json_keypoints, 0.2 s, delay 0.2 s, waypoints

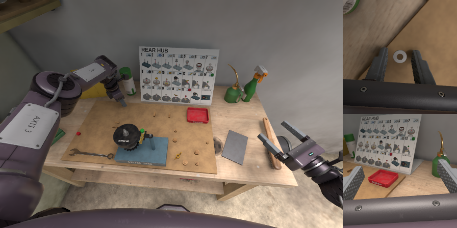R 415 -334 214, 86 51 0, 51 -86 0, 110. L 676 334 31, 9 -13 -99, -80 -60 0, 35. Base. Camera 132 5 623, 63 5 -78, 8 -100 0
{"right": {"points": [311.2, -394.6, 213.9, 381.5, -277.6, 214.3, 447.6, -389.5, 214.1]}, "left": {"points": [665.1, 348.9, 149.9, 654.3, 317.3, 31.5, 698.4, 350.2, 31.4]}, "base": [0.0, 0.0, 0.000]}

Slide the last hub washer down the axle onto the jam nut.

{"right": {"points": [310.7, -394.8, 214.3, 381.0, -277.8, 214.8, 447.1, -389.7, 214.5]}, "left": {"points": [663.9, 349.1, 145.4, 653.4, 317.3, 26.9, 697.5, 350.1, 27.0]}, "base": [0.4, -0.1, 0.000]}
